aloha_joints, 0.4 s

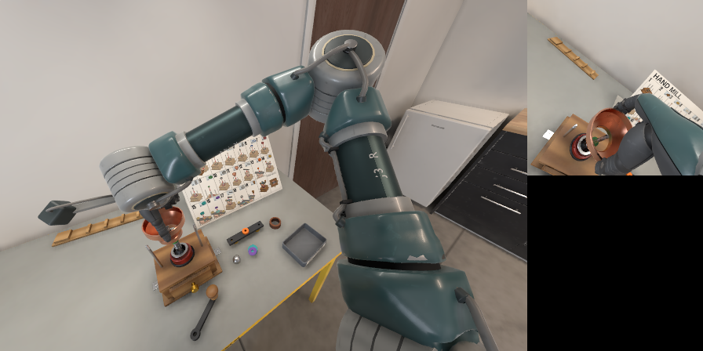R joints 129 28 -116 121 -103 68 -84, 484 1 239, 0 1 -100, 100 -1 0, 86, tips 15 -2 125, 24 99 126, 6 99 126, -10 43 56, -22 42 51. Torso joints 612. Base. Camera 125 -51 587, 66 -44 -61, -56 -83 0
[2.243, 0.486, -2.022, 2.111, -1.792, 1.185, -1.459, 0.89, 0.015, -0.002, 0.125, 0.024, 0.099, 0.126, 0.006, 0.099, 0.126, -0.010, 0.043, 0.056, -0.022, 0.042, 0.051, 0.612, 0.000, 0.000, 0.000]

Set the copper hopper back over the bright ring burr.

[2.130, 0.449, -2.110, 2.148, -1.986, 1.146, -1.310, 0.74, 0.016, 0.019, 0.125, 0.022, 0.088, 0.128, 0.007, 0.090, 0.127, -0.011, 0.043, 0.056, -0.022, 0.042, 0.051, 0.611, 0.000, 0.000, 0.000]
